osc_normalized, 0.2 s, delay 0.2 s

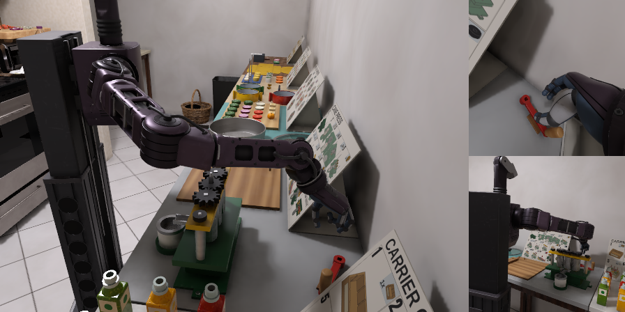R 580 -430 945, 0 1 -100, 96 -30 0, 35, tips 13 15 104, 20 63 105, 5 63 105, -8 34 55, -18 33 50. Base. Camera 288 -1012 1408, 11 90 -43, 99 -11 2

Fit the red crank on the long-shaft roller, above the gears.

[0.002, -0.062, -0.171, -0.001, 0.008, -0.135, 0.11, 0.000, 0.000, 0.000, 0.000, 0.000, 0.000, 0.000, 0.000, 0.000, 0.000, 0.000, 0.000, 0.000, 0.000, 0.000, 0.000, 0.000, 0.000]
